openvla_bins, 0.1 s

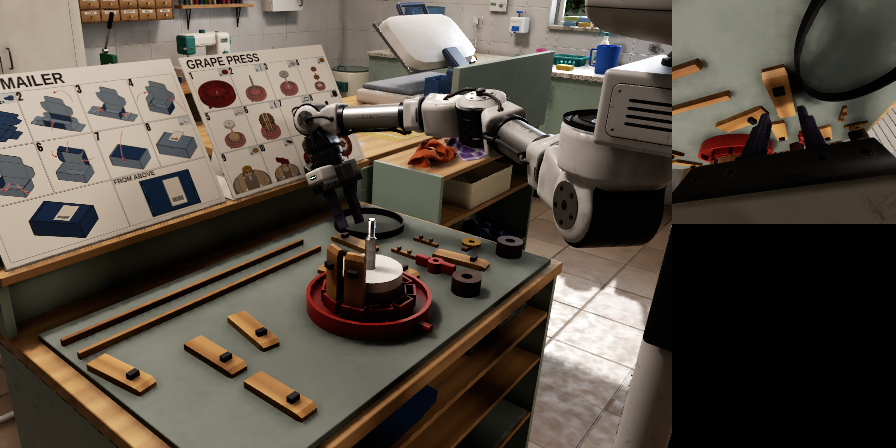R 30 -8 1266, 34 94 1, 69 -26 68, 38. Base. Camera 1412, 2 -93 -37

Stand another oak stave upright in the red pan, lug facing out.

128 133 128 128 128 128 87 128 128 128
